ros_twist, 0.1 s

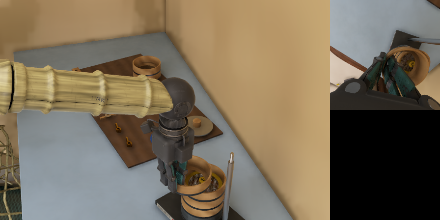R 755 -521 198, -1 1 -100, 83 56 0, 9. Base. Camera 693 -1276 942, 5 81 -58, 100 -6 0

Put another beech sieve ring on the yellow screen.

twist: {linear: {x: 0.038, y: 0.024, z: -0.009}, angular: {x: 0.00, y: 0.00, z: 0.00}}
gripper: {position: 0.000}
cmd_vel: {linear: {x: 0.000, y: 0.000}, angular: {z: 0.00}}
